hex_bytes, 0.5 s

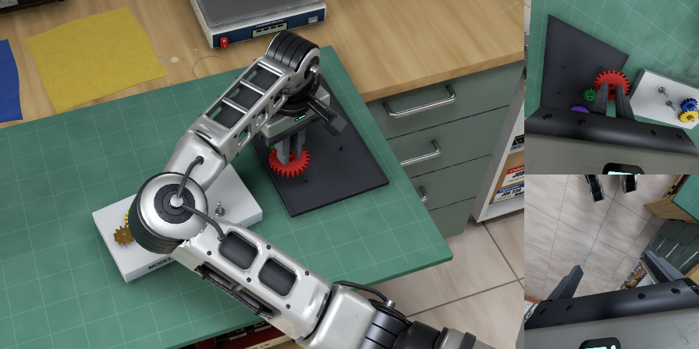R 556 809 595, 0 100 0, -87 0 49, 110. L 43 988 791, 1 100 1, -82 1 -57, 14. Base. Camera 1088, 0 80 60, 100 0 0

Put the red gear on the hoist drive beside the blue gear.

8008008008008008000006BBD677FA80880B847FFF800800800
